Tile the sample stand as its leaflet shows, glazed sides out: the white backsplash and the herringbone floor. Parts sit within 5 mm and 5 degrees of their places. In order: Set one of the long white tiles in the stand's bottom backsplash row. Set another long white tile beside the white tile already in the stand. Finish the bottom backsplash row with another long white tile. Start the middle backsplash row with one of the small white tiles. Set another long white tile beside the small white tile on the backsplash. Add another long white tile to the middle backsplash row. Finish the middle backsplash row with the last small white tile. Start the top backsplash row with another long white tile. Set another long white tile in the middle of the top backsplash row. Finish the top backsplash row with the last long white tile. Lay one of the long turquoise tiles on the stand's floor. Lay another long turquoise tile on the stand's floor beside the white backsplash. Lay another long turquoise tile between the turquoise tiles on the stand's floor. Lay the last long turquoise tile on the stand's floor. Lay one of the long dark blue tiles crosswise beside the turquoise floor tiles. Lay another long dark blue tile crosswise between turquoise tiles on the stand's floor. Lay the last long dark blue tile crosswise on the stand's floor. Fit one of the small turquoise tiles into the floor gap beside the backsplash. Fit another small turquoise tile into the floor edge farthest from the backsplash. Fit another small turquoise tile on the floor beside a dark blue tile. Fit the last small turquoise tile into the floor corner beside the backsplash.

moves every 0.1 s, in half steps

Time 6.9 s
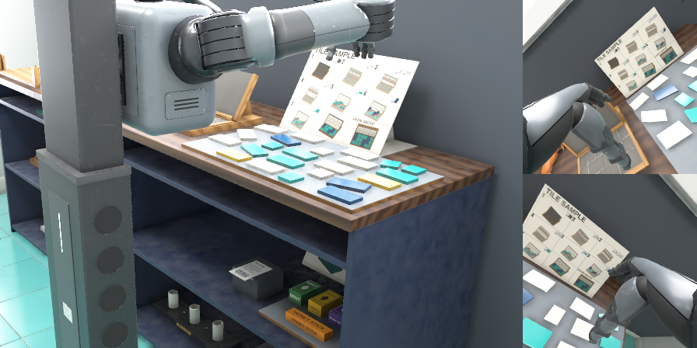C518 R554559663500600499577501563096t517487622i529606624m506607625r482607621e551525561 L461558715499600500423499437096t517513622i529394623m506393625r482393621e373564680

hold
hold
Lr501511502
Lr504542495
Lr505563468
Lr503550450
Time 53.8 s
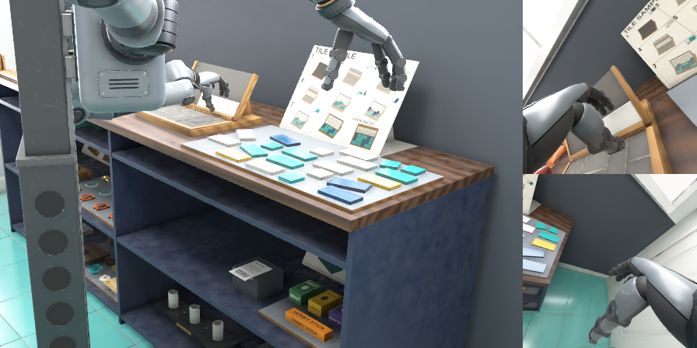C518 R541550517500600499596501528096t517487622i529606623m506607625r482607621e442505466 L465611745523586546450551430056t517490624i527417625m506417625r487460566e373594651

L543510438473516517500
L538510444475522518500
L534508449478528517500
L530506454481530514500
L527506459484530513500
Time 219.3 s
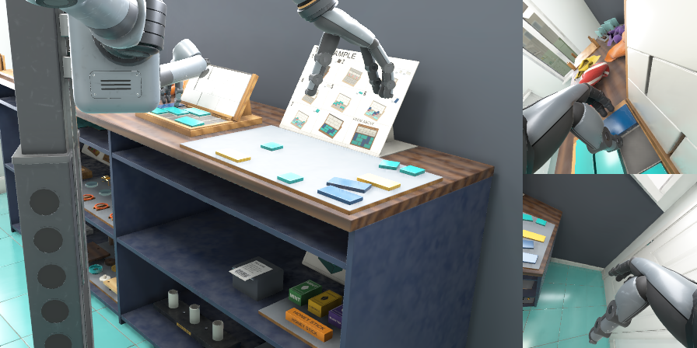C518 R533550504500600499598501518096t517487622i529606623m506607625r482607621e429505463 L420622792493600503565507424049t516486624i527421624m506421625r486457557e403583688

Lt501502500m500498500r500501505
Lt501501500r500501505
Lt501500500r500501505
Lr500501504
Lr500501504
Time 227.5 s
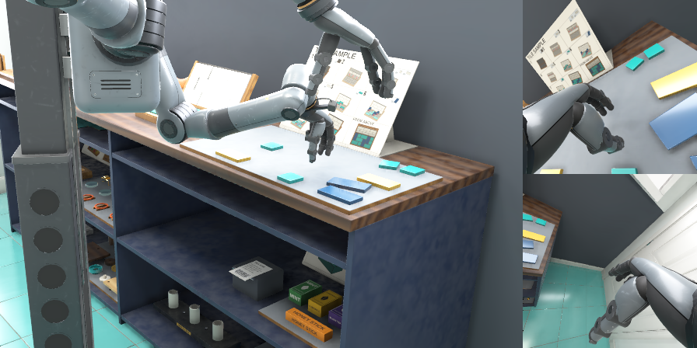C518 R533550503500600499598500518096t517487622i529606623m506607625r482607621e429505463 L538617625499600501450500414054t517488624i527418624m506418625r487460567e447601636

L563502414498500499500e579464491
L563506415e579458487
L557510419e574452489
L541516441e554460496
L525524465e532476500
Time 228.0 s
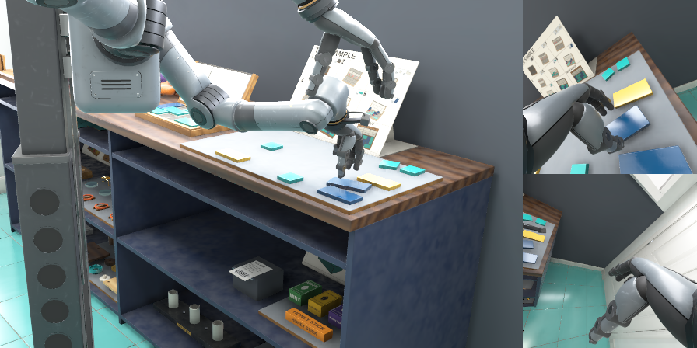C518 R534550503500600499598501518096t517487622i529606623m506607625r482607621e429505463 L553620605499600501450500413054t517488624i527418624m506418625r487460567e467589633

L512520486e512490503
hold
L499502502
hold
hold
hold
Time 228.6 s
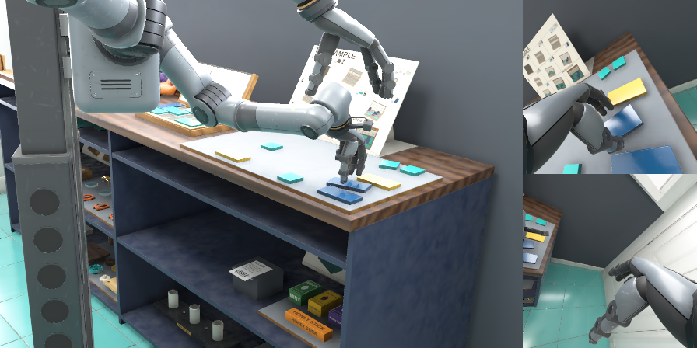C518 R533550503500600499598501518096t517487622i529606623m506607625r482607621e429505463 L554622604499600500450500413054t517488624i527418624m506418625r487460567e468588634

hold
L499510502
L500522504498500499500
L500526504
L499524502
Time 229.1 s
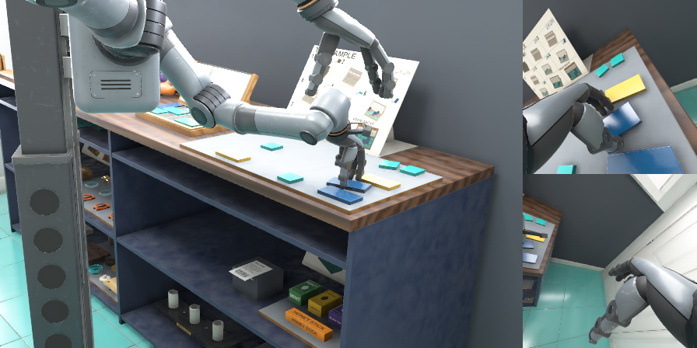C518 R533550504500600499598501518096t517487622i529606623m506607625r482607621e429505463 L554626605499600500450499413054t517488624i527418624m506418625r487460567e467589634

L500514500
hold
hold
Lt500497500i500503500m500502500
Lt500491500i499509500m500508500
Lt500488500i499512500m500512500
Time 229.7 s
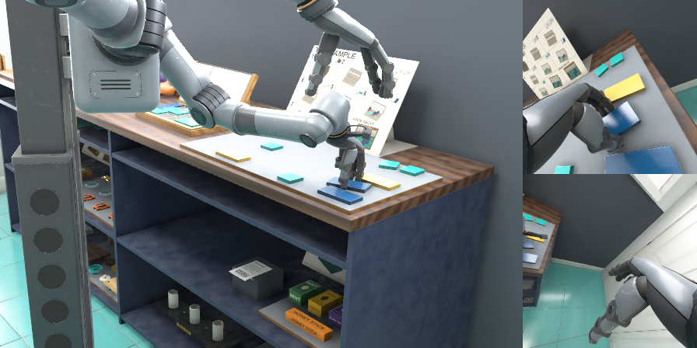C518 R533550504500600499598501518096t517487622i529606623m506607625r482607621e429505463 L554627605500600500450500413046t517485624i526423625m506423624r487460567e467589634

Lt500489500i499511500m500511500
Lt501497499i500499500m500499500r500500499
L498506499t501492498i500500499m500499499r500500497
Lt501488498i500501499m500501499
Lt501490498r500500497
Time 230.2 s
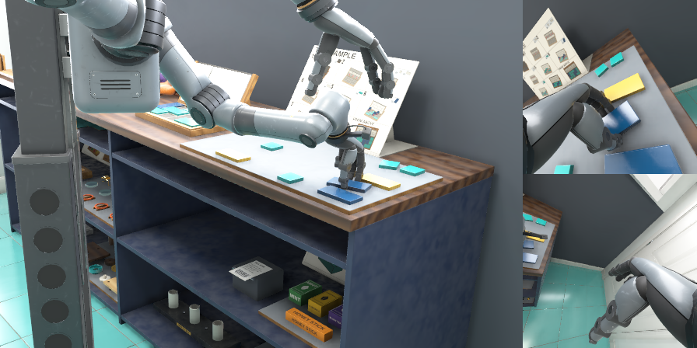C518 R533550503500600499598501518096t517487622i529606623m506607625r482607621e429505463 L554627604500600500450500413044t517483623i526423624m506423624r487460564e467589634

Lt501489499i500506500m500506499r500500497
Lr500500497
Lr500500497
L500502500
L497484501m500505499r500499497
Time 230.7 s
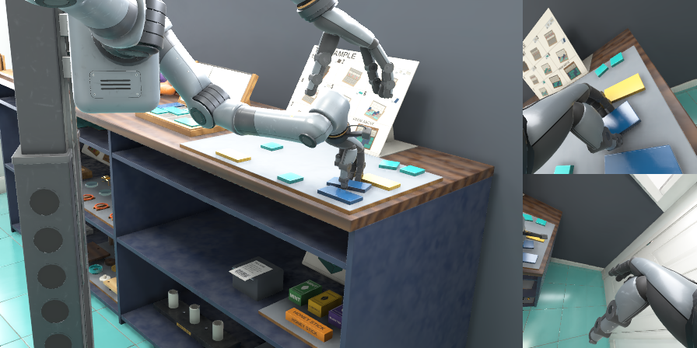C518 R533550503500600499598501518096t517487622i529606623m506607625r482607621e429505463 L554627605500600500450500413044t517484624i526423625m506423624r487460560e467589634

L493464508
L476456533
L452458560500502500500r500499498
L437474580500506500500e447534571
L433488585500510500500e438532578
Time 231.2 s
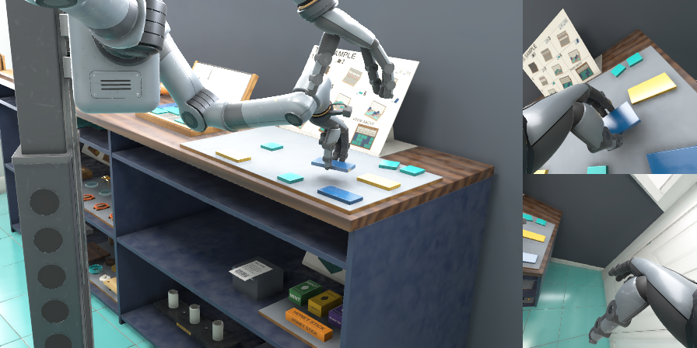C518 R533550503500600499598501518096t517487622i529606623m506607625r482607621e429505463 L543618618500600499447499415044t517483624i526423625m506423624r487458556e460594644

L431496589502510501500e430526577
L432496587502506501500e426520571
L433496585500504500500e424512564
L431498584e419508560
L430498586e417502555
